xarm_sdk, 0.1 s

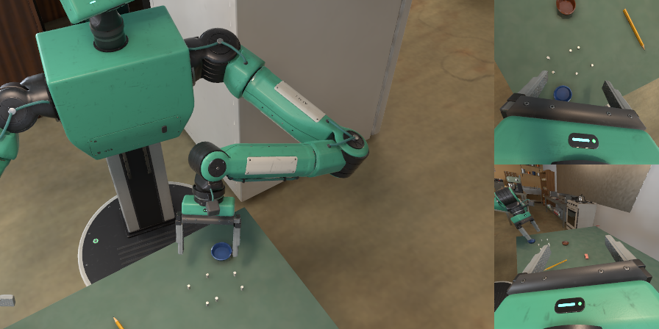R 610 -345 250, 36 93 -7, 90 -33 28, 110. L 497 64 86, 42 -21 -88, -41 -91 3, 110. Camera 1139 -91 1113, -62 24 -75, 37 93 -1
right.set_servo_cartesian([610.2, -345.2, 250.1, 103.8, -73.1, 145.4])
right.set_gripper_position(850)
left.set_servo_cartesian([497.4, 64.2, 85.8, 178.2, -28.0, -23.2])
left.set_gripper_position(850)

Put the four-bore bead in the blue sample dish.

right.set_servo_cartesian([610.2, -345.0, 250.3, 103.9, -73.0, 145.4])
left.set_servo_cartesian([492.7, 63.1, 70.3, 179.5, -25.6, -23.9])
